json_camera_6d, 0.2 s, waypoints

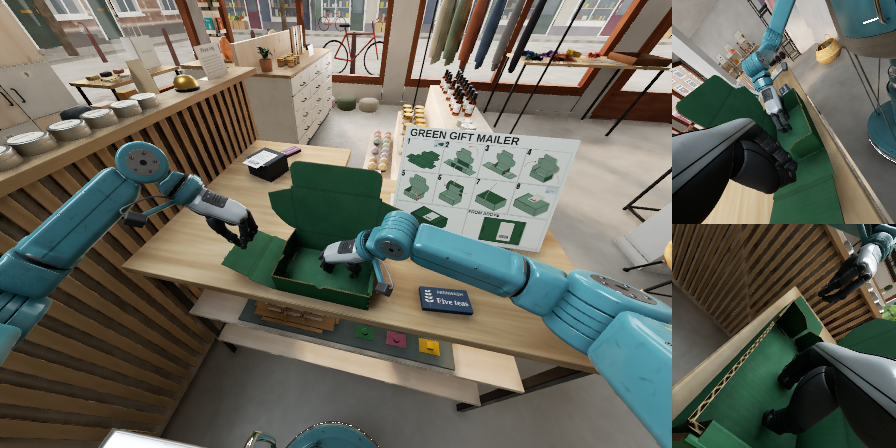R 13 121 573, 4 58 81, -95 -23 21, 43, tips 15 18 125, 21 75 125, 4 75 126. L -214 42 508, 3 71 70, -100 5 -1, 0, tips 14 -42 124, 22 -51 126, 4 -50 125. Base. Head 8 45. Camera 1328, 0 -71 -70
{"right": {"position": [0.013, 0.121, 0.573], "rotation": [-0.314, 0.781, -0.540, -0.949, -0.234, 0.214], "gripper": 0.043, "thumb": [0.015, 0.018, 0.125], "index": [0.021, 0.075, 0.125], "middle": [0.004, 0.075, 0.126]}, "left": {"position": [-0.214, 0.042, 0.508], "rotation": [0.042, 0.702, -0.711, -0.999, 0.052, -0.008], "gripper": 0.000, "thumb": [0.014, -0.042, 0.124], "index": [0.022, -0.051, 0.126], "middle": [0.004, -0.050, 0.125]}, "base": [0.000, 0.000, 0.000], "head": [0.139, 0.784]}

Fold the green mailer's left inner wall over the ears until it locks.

{"right": {"position": [0.019, 0.135, 0.586], "rotation": [-0.317, 0.777, -0.544, -0.947, -0.227, 0.228], "gripper": 0.028, "thumb": [0.020, 0.022, 0.125], "index": [0.021, 0.070, 0.125], "middle": [0.004, 0.075, 0.126]}, "left": {"position": [-0.267, 0.034, 0.516], "rotation": [0.135, 0.697, -0.705, -0.990, 0.124, -0.067], "gripper": 0.000, "thumb": [0.015, -0.044, 0.123], "index": [0.022, -0.049, 0.125], "middle": [0.004, -0.050, 0.125]}, "base": [0.000, 0.000, 0.000], "head": [0.139, 0.784]}
